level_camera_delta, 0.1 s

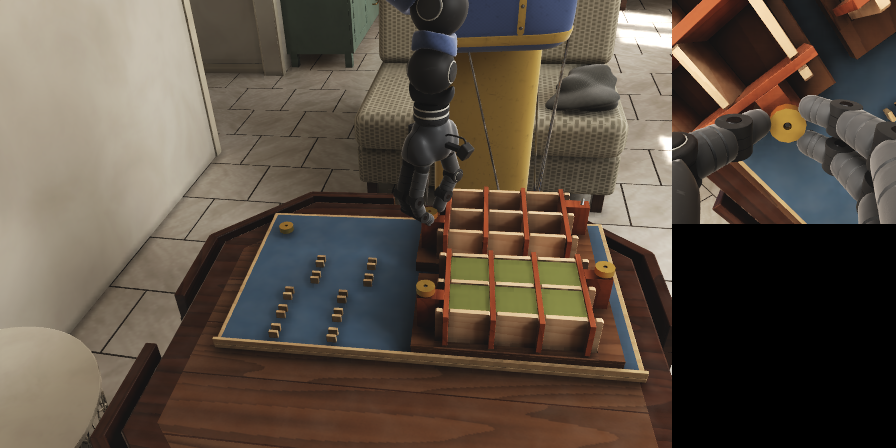R 124 621 937, 0 100 0, -79 0 -62, 21, tips 0 -22 176, 15 21 178, -15 22 178. Camera 1493, -5 57 82, 100 8 0

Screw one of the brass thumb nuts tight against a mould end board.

R500500500499522500482t500512495i500491496m500490496
